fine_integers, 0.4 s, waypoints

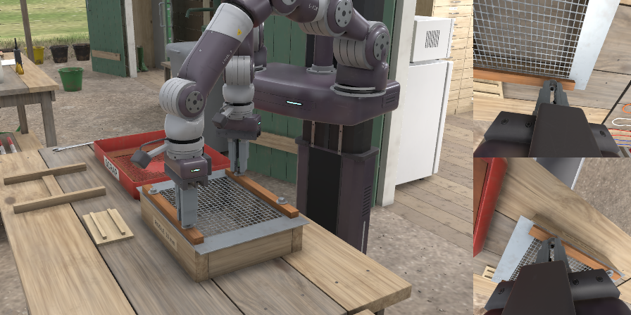R 317 43 110, 0 1 -100, -47 88 0, 12. L 571 158 110, 1 0 -100, 31 95 0, 12. Base. Camera 1098 819 532, -66 -67 -34, -71 71 0
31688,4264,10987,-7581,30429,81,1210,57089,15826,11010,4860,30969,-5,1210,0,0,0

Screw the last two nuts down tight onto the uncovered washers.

31616,4276,10505,-7302,30472,73,0,57016,15839,10547,5130,30910,-8,22,-9,-6,2
